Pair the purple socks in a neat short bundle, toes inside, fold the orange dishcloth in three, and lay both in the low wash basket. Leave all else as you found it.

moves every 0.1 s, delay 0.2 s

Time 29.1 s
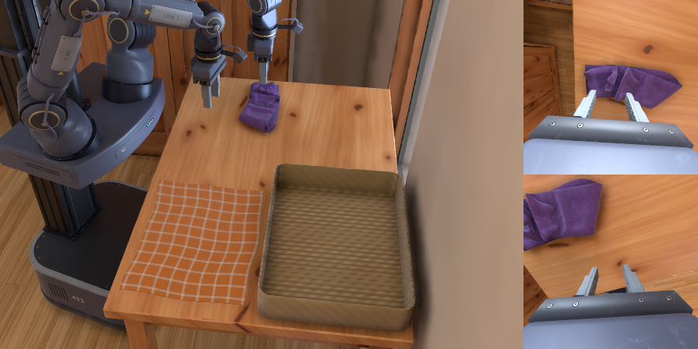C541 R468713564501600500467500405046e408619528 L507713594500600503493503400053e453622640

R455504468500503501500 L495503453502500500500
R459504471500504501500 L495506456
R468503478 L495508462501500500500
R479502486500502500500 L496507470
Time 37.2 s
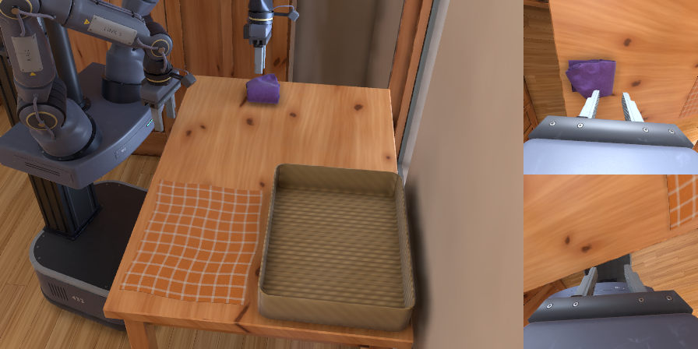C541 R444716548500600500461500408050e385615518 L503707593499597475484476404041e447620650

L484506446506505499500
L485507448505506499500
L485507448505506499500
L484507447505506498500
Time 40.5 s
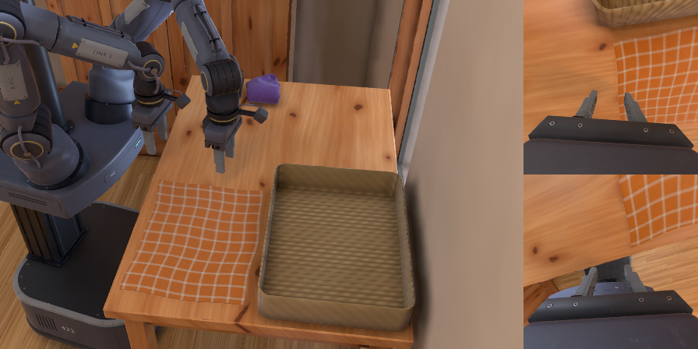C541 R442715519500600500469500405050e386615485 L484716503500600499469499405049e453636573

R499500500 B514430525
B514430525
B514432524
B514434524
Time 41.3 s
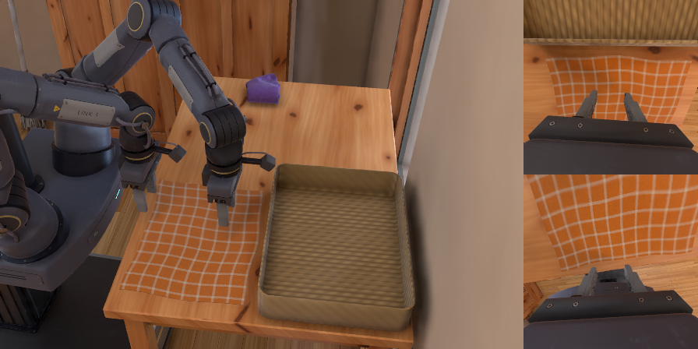C541 R444716472500600500482500402050e393615430 L488716462500600500483500402049e448636527

B507462513
B506470511
B504478508
B502487504
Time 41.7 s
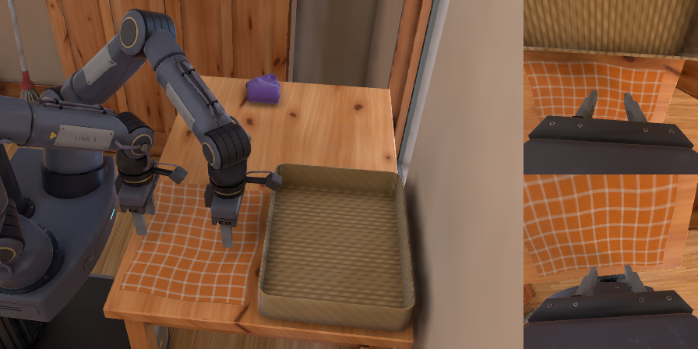C541 R446716458500600500487500401050e397615414 L490715450500600500487500401049e447636513

hold
hold
hold
hold
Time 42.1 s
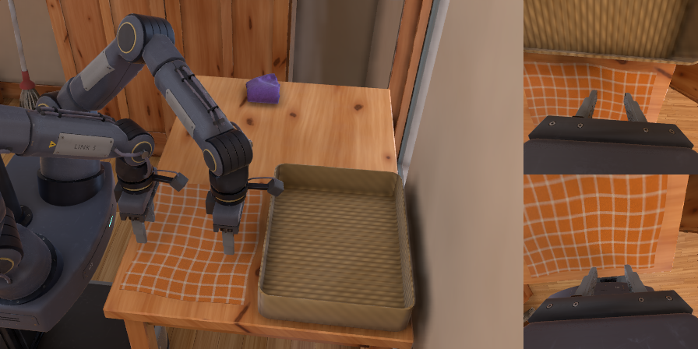C541 R446716455500600500487500401050e397615411 L491715448500600500487500401049e447636510

hold
R499506499 L500506500
R498514499 L502514499
R498523497 L504523498
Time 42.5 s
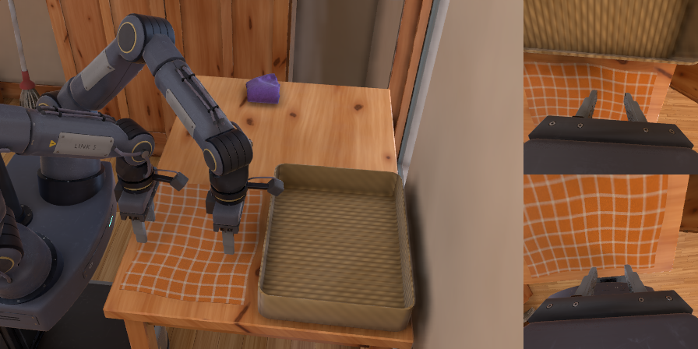C541 R446716455500600500487500401050e398615411 L491716448500600499487499401049e447636510

R498527496 L504527497
R498524497 L502524498
R498519499 L501519499
R499513500 L500514500500500500500
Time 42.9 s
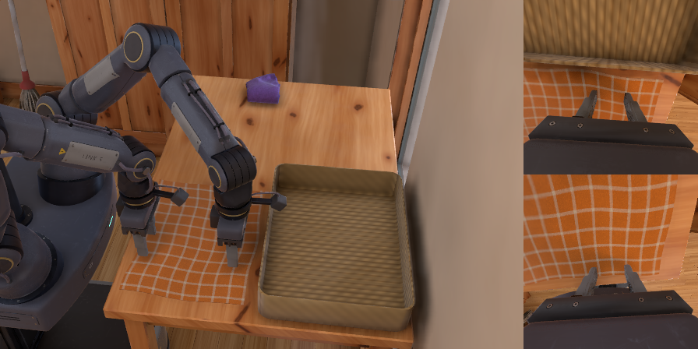C541 R446727454500600500487500401050e403616414 L493727447500600500487500401049e450640507

R500508500500500500492 L499509501501500500493
R499504501 L499503501
R499502502500501500490 L500502502500500500490
R499502504 L500502504
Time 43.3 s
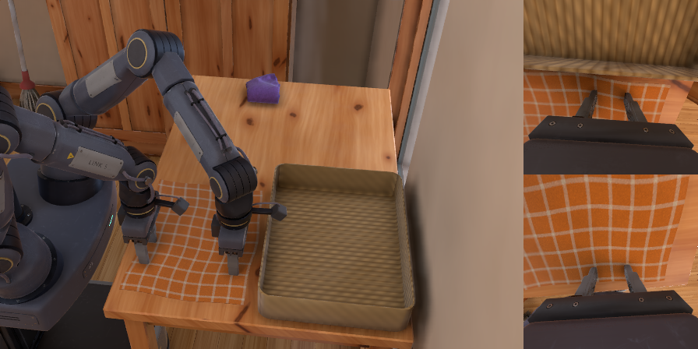C541 R446730454500600500487500401050e406616415 L493731446500600500487500401049e451642506

R500502505500500500490 L500502506500500500490
R500502506500499500490 L500502507500500500490
R500502505500500500490 L500502507500500500490
R500502506500500500490 L500502507501500500490
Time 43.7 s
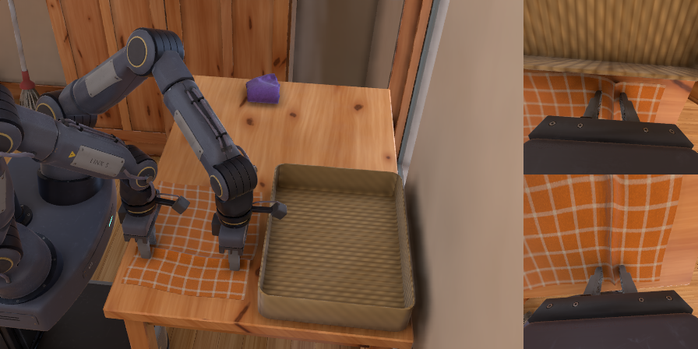C541 R446730455500600500487500401030e407616416 L493731448500600499487500401029e451641507

R499502505500500500490 L500502506501500500490
R499502506 L500502507500500501491
R499502506500500500494 L500502507500500501494
R499502506500500500495 L500502507501500500495
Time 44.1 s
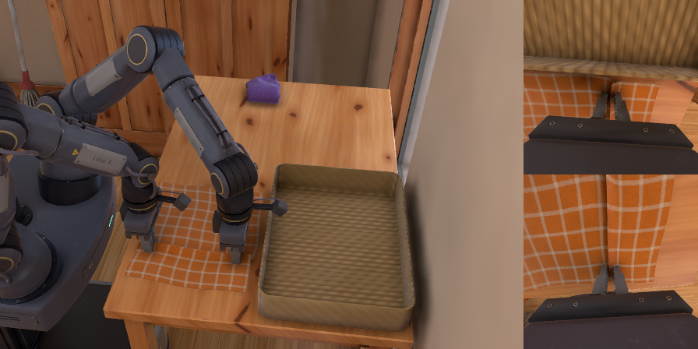C541 R446730457500600500487500401011e408617417 L493731450500600500487500401010e451641509

R500501506500500500495 L500501507
R500501506 L500501506
R499500505 L500500505500500500500
R499500503 L499500504
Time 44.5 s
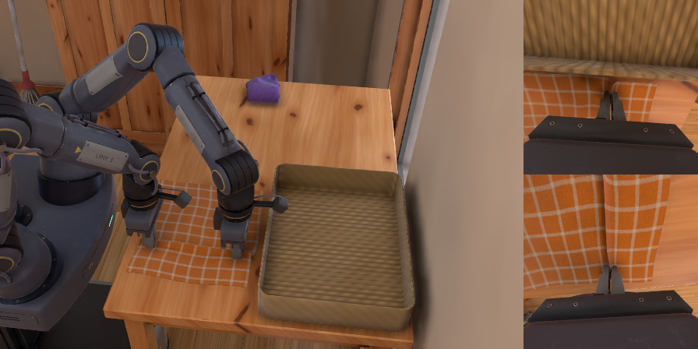C541 R447730459500600500487500401003e409617418 L494731452500600500487500401003e451640510

hold
hold
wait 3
R499495503 L500495503
R499488505 L500488505
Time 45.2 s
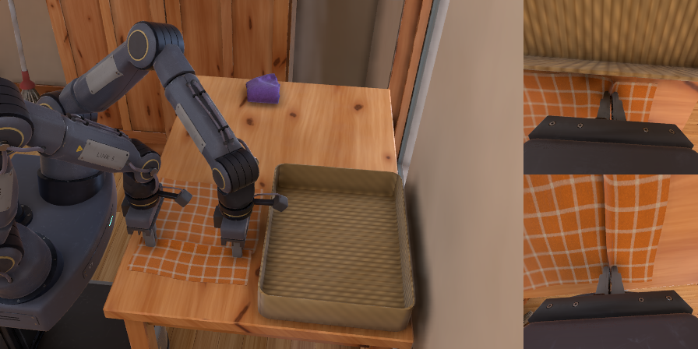C541 R447730460500600500487500401003e409617418 L494730453500600500487500401003e451640511

R500479510499500500500 L500478510499500500500
R501473515498500500500 L501472515
R502473523497500500500 L502472523497500500500
R503475528495500501500 L503475528495500501500
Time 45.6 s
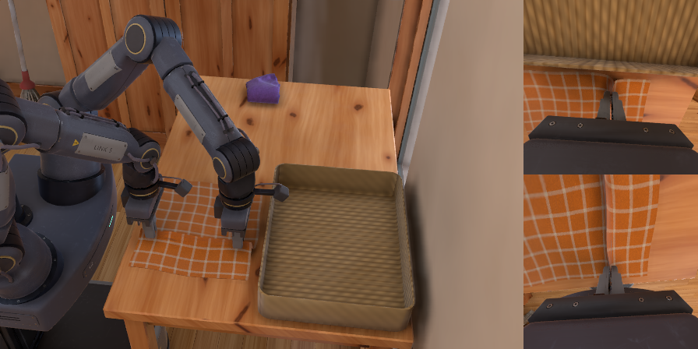C541 R447723463500600499487499401002e406616418 L494723457500600499487499401003e449636515

R504481533494500501500 L504481533494500501500
R504488535493500501500 L503488534493500501500
R504494536491500501500 L503493536492500501500
R504499536491500501500 L504498537491500501500
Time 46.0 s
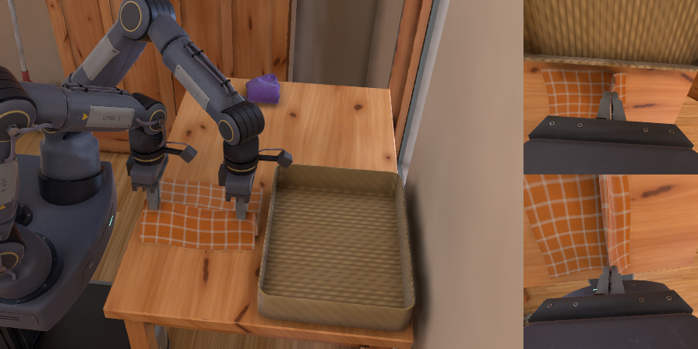C541 R449714477499600491487491401002e410616428 L496715470499600491487490401003e445630529

R504505537491500501500 L504504537490500502500
R504509536491500501500 L504508535490500502500e497504535
R504513534490500501500 L504512534491500501500e498506533
R504515532490500501500 L504515533490500501500
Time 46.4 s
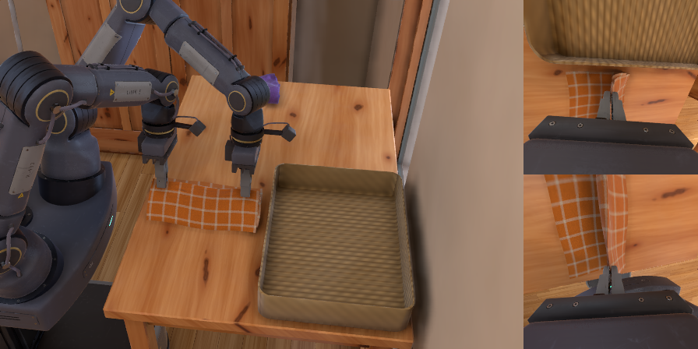C541 R451716492497597477487477404002e418622446 L498716485497597477488476404003e442630544

R503518529490500501500 L503518530490500501500
R503519525490500501500 L502519525490500501500
R502516518492500501500 L501515518492500501500
R500511512495499500533 L501510512495500501532
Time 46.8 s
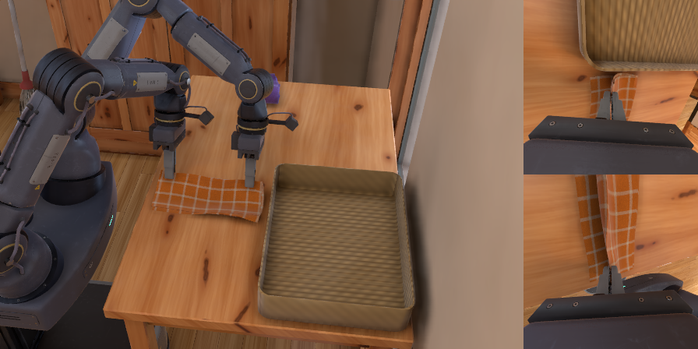C541 R453723505495592462488462408002e423633466 L499723498495593463488462408003e442634556

R500504506 L500504505
R499500503500500500500 L499500504
R500497503 L499497503500500500500
R500496504 L500496504
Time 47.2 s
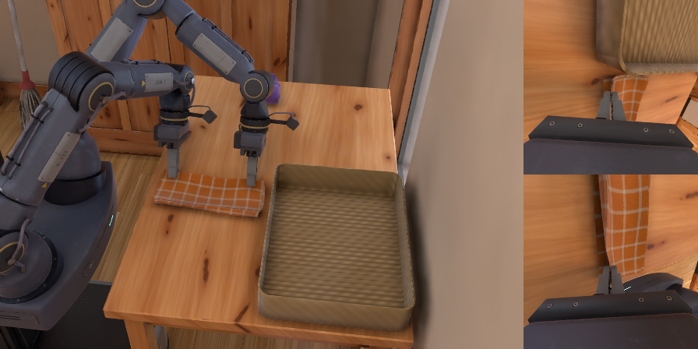C541 R453726509495591458488458410012e424637472 L500726502495591458488458410003e442636560

R500496506 L500495506
R500495506 L500495507
R499497504
hold
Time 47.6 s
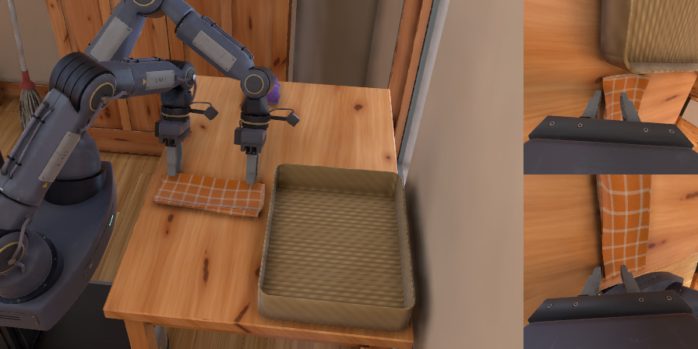C541 R453725512495591458488458410035e424638473 L500725505495591458488458410035e441635561

L499499499
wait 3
R499499499
R499499498 L499499498
hold
hold
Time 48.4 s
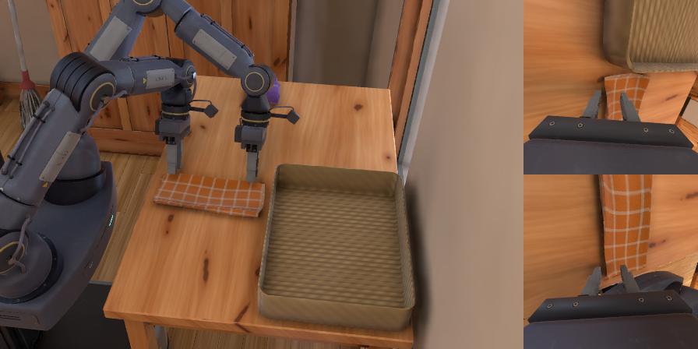C541 R453724512495591458488458410035e424638473 L500724505494591458489458410035e441635561

hold
R500495502 L499496502
R500490504501500500506 L499491504501500500506
R499484504504500499500 L500483503504500499500
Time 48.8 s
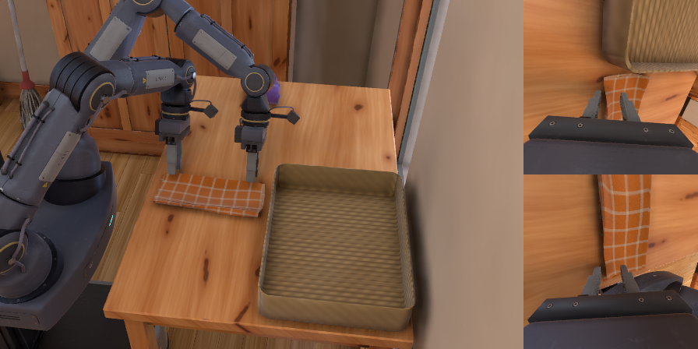C541 R453724512495591458488458410035e424638473 L500724505494591458488458410035e441635561

R499478500508500499515 L500477500508500498516
R497480489513500498500 L498479490513500498500
R496486478516500498517 L496486478517500498521
R495495469517500498500 L496495468518500498500
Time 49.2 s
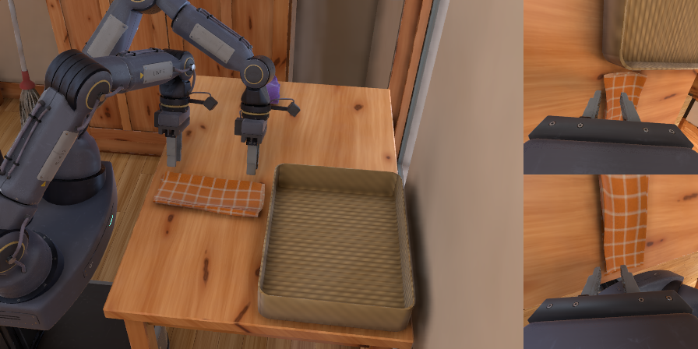C541 R454717513496594466488466407048e422632465 L500717506496594465488465407044e438631556

R495502464517500498500 L495503464517500498500
R494509464516500498500 L495510464516500498500
R494512468513500498500 L495511468513500498500
R495511475510500498500 L496511475510500498500
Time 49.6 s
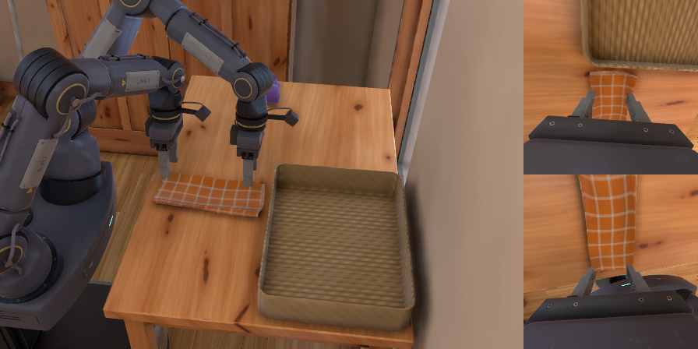C541 R452716500499599490487490401058e417621443 L499716493498599490487490401058e442629541

R496507485506500499503 L498507485506500499503
R498504493 L498504493
R499501498
L499499500500500499500
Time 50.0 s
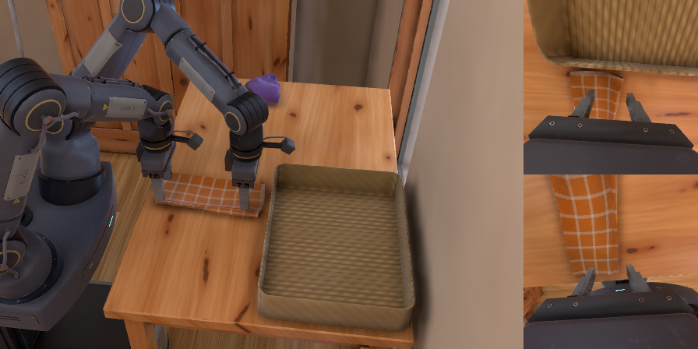C541 R450721491501600503487503401058e415619434 L498720483500600503487503401058e445631532

hold
hold
hold
hold
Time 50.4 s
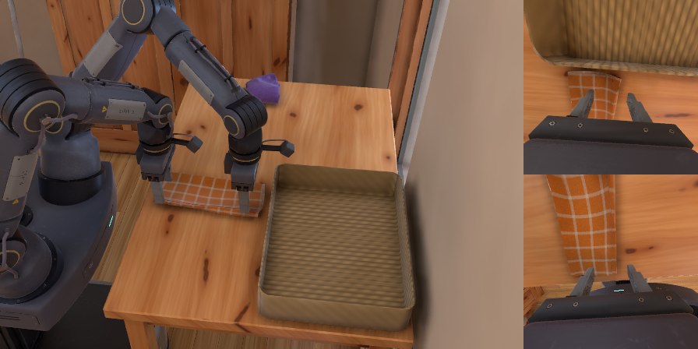C541 R450721490501600503487503401061e415619434 L498720483501600503487503401061e445631531

hold
hold
L499500501
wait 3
R499507500 L499506499
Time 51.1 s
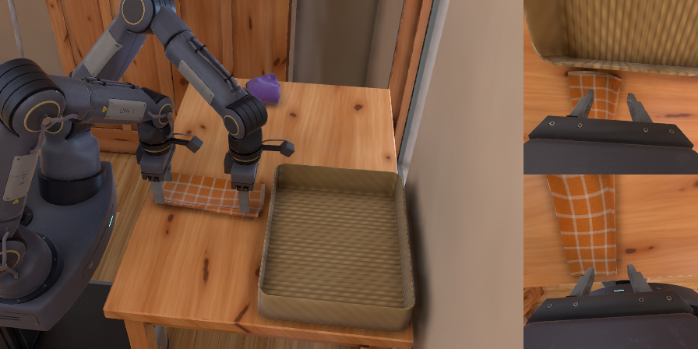C541 R450721490501600503487503401061e415619434 L498721484501600503487503401061e445631532

R499514500 L499514499
R499520499 L500520500
R500520499 L500520500
R500515500 L499515500
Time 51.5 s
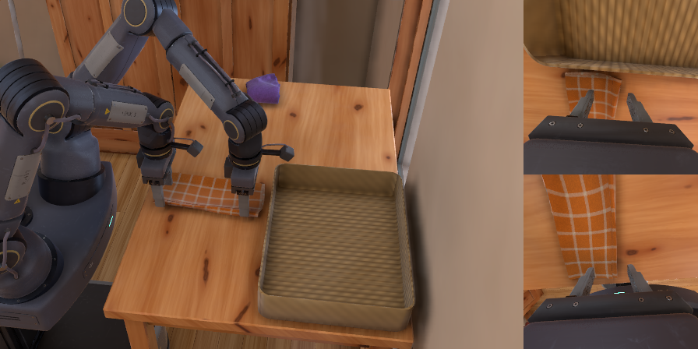C541 R450726490500600503487503401061e417620436 L498726483501600503487503401061e447632531

R499509500501500500489 L499510500500500500489
R498504501 L499504501
R499502502500500500480 L499501502500500500479
R499502504 L499501504
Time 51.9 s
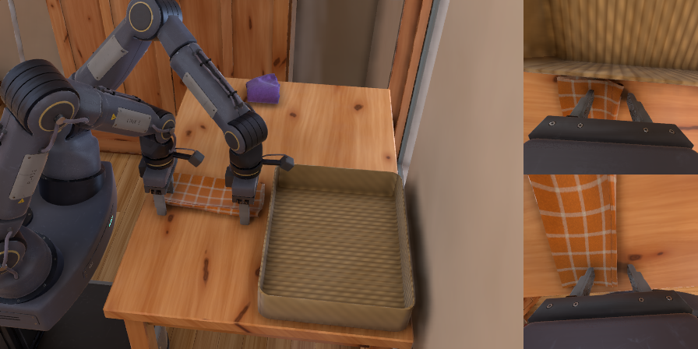C541 R451730490501600504487504401061e419621437 L498730484501600503488503401061e449634530

R499502504500500500479 L500501505500500500479
R499502504 L500501505501500500500
R500502504500500500490 L500502505501500500490
R500502506501500500500 L500502506501500500500
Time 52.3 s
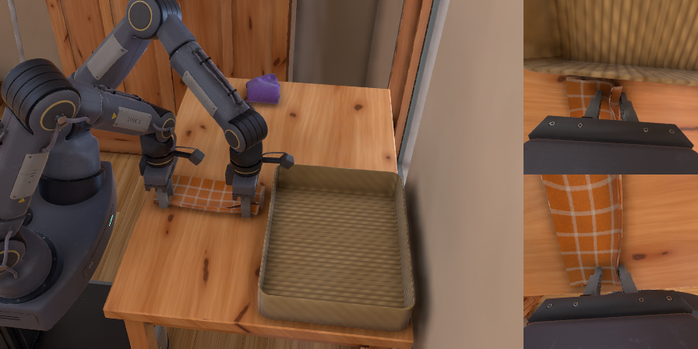C541 R451730492501600504487505401030e420621438 L498730486501600504488504401030e448633531

R500502506501500500490 L500501506501500500490
R499502506502500500500 L500501507502500500500
R499502507502500499494 L500502506503500500494
R499502506502500499494 L500501507503500500494
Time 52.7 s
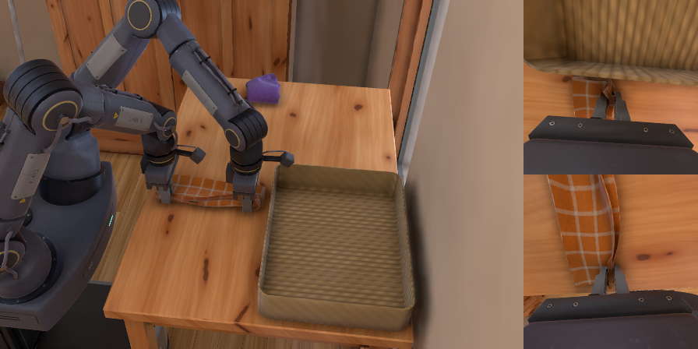C541 R451730495501600507487507401013e420622439 L498730488501600506488506401013e448633531

R498503506502500500500 L500501507502500500500
R498503504
hold
hold
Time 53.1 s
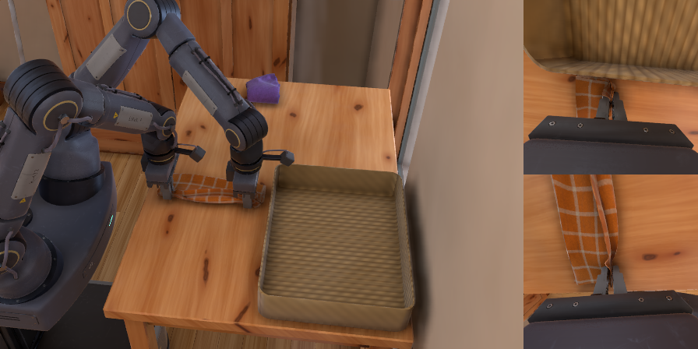C541 R452730497502600509487510401008e420622439 L498730490501600509488509401005e448633531

R498494501e501500495 L500493501
R498486501 L500484501
R498481500 L500478500
R498480500500500500495 L499478499e496496505
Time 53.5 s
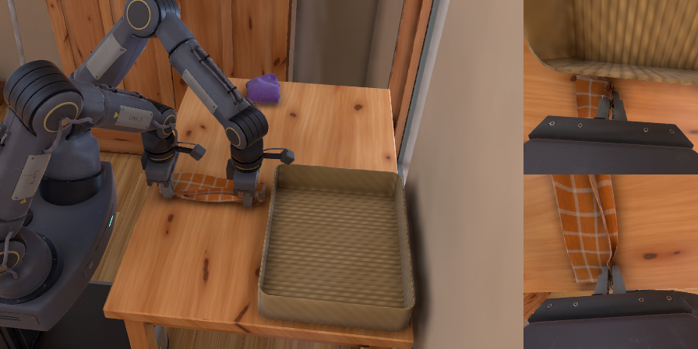C541 R452727497501600509487509401005e420622437 L499728490501600509488509401005e447632531

R499486500 L499486499
hold
R499499500
hold
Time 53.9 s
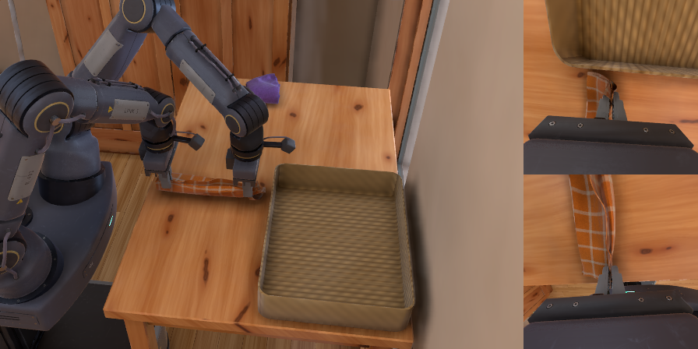C541 R451722497501600509487509401003e418620435 L499722490501600509488509401005e445631533

hold
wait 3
R500492497500497500500 L500492501500498499500
R500483494500494500500 L501483503500495499500
R501469489500491499500 L503469504500491499500
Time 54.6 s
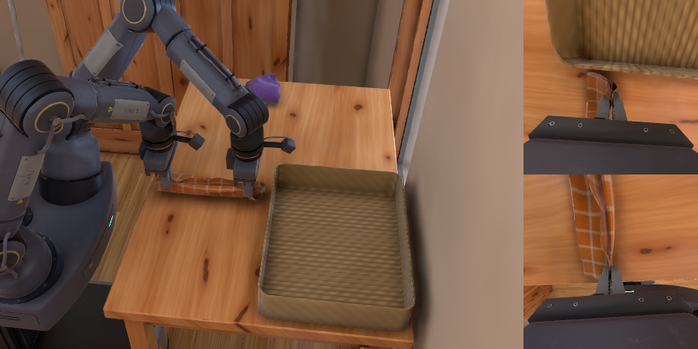C541 R451721497501600509488509401003e417620435 L499721490501600509489509401005e445630533

R504459484499488498500 L504459506499487499500
R506457481499485498500 L505456506499485498500
R509460478498483498500 L506459506499483498500
R512468475498482498500 L508468503499483498500
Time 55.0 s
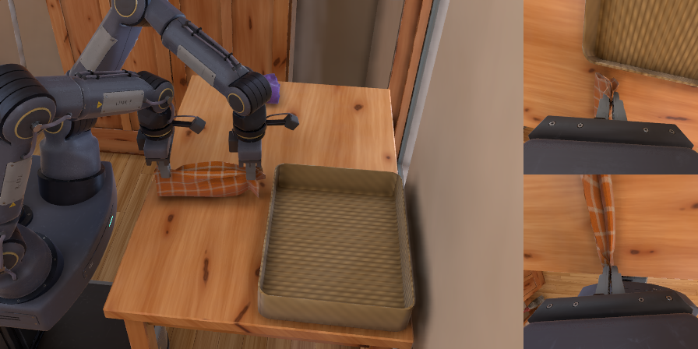C541 R453705491502600509505509401003e411617426 L501705493502600508506508401005e440627535

R516473472498482498500 L510473502498482498500
R517479471498482498500 L510479501498482498500
R519483471498481498500 L510482500498481498500
R522488471498481498500 L510488498499482498500
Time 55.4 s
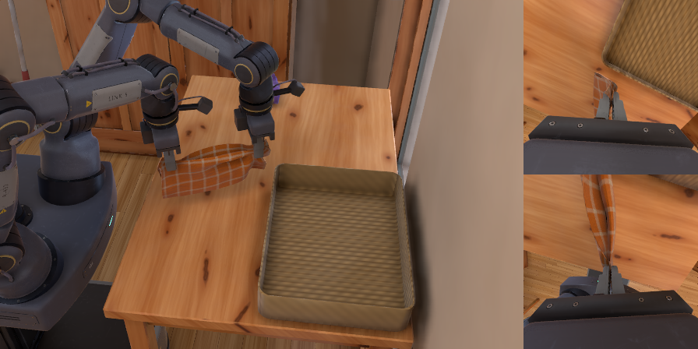C541 R460694479503600507531506405003e408616418 L505693494503600506532505406005e438626534

R525492469498481498500 L510492497499481498500
R526495469498481498500 L510496495498481498500
R527497469498481498500 L510496494498482498500
R528498469497481499500 L510497494498482498500
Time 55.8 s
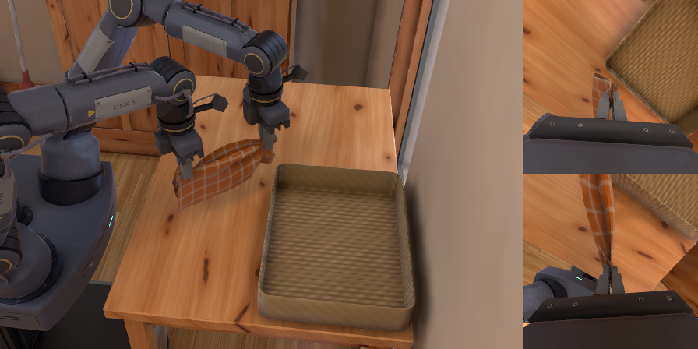C541 R470690467504600505556502417003e409618413 L510690493504600505557502418005e440627530

R529499470497482499500 L510499492498482498500
R531500471498481498500 L509500491498482498500
R532501471498481498500 L508501490498481499500
R533501471498481498500 L507501489498481499500
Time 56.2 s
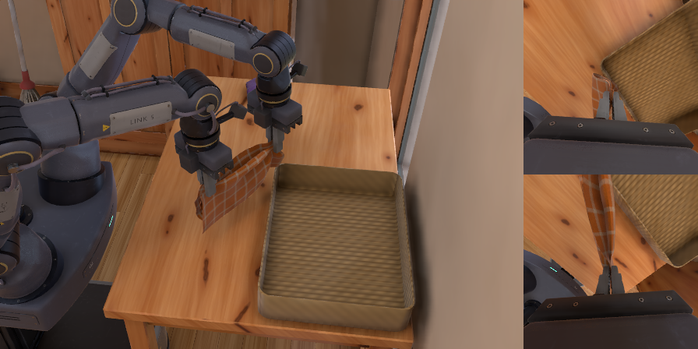C541 R483689454504600503576499436003e415621410 L514689489505600503577498436005e443629526

R533502473498481498500 L507502489498482499500
R532505474497481498500 L506505489498482498500
R533509474497481499500 L506509488497481499500
R534516475497481499500 L505516487497481499500
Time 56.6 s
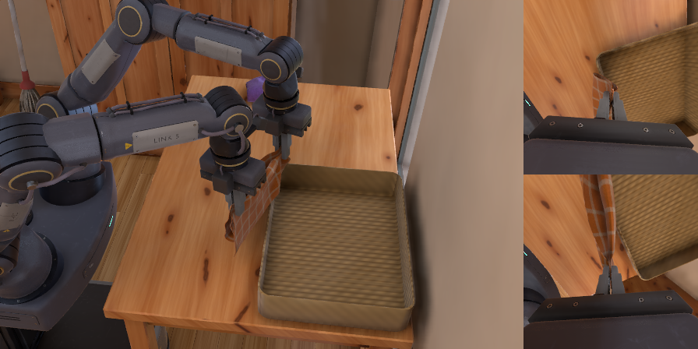C541 R498691442506600502591496459003e423626409 L518691485506600502591495460005e445631522

R533523478498482499500 L505523487498482499500
R529530482498484499500 L505530489498485499500
R524533486498488499500 L505533492498489499500
R520537491498493499500 L508537495499493499500
